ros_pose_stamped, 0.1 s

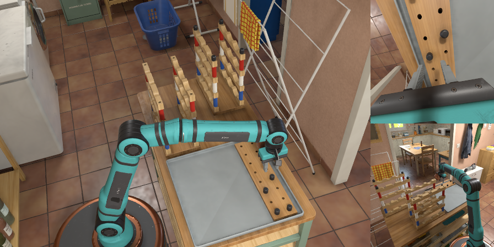R 819 71 935, -1 0 -100, -94 -33 1, 42. Base. Camera 610 -987 2300, -9 70 -71, 100 4 -8
pose: {position: {x: 0.8194, y: 0.0712, z: 0.9354}, orientation: {x: 0.815, y: -0.580, z: -0.002, w: 0.002}}
gripper: {position: 0.0417}
base: {forward: 0.0000, left: 0.0000, turn_left: 0.000}

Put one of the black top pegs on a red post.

pose: {position: {x: 0.8275, y: 0.0665, z: 0.9116}, orientation: {x: 0.815, y: -0.580, z: 0.000, w: 0.002}}
